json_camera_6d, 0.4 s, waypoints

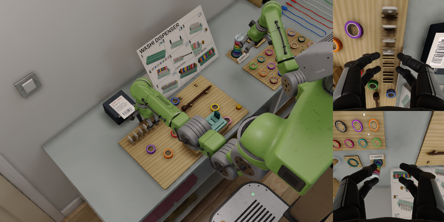R 391 -314 1664, -14 35 93, -73 59 -34, 50, tips 18 -33 147, 18 33 147, -18 33 147, -18 -33 147. L -87 47 1619, 5 54 84, -68 -59 42, 37, tips 18 26 147, 18 -27 146, -18 -26 147, -18 26 147. Base. Camera 1462, -5 -53 -84
{"right": {"position": [0.391, -0.314, 1.664], "rotation": [0.663, 0.729, -0.170, -0.735, 0.590, -0.335], "gripper": 0.050, "thumb": [0.018, -0.033, 0.147], "index": [0.018, 0.033, 0.147], "middle": [-0.018, 0.033, 0.147], "ring": [-0.018, -0.033, 0.147]}, "left": {"position": [-0.087, 0.047, 1.619], "rotation": [-0.727, 0.597, -0.338, -0.684, -0.595, 0.422], "gripper": 0.037, "thumb": [0.018, 0.026, 0.147], "index": [0.018, -0.027, 0.146], "middle": [-0.018, -0.026, 0.147], "ring": [-0.018, 0.026, 0.147]}, "base": [0.000, 0.000, 0.000]}

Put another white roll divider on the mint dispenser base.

{"right": {"position": [0.391, -0.314, 1.665], "rotation": [0.662, 0.730, -0.170, -0.735, 0.588, -0.338], "gripper": 0.050, "thumb": [0.018, -0.033, 0.147], "index": [0.018, 0.033, 0.147], "middle": [-0.018, 0.033, 0.147], "ring": [-0.018, -0.033, 0.147]}, "left": {"position": [-0.085, 0.061, 1.640], "rotation": [-0.729, 0.595, -0.337, -0.683, -0.601, 0.416], "gripper": 0.038, "thumb": [0.018, 0.026, 0.147], "index": [0.018, -0.027, 0.147], "middle": [-0.018, -0.026, 0.147], "ring": [-0.018, 0.026, 0.147]}, "base": [0.001, -0.001, 0.000]}
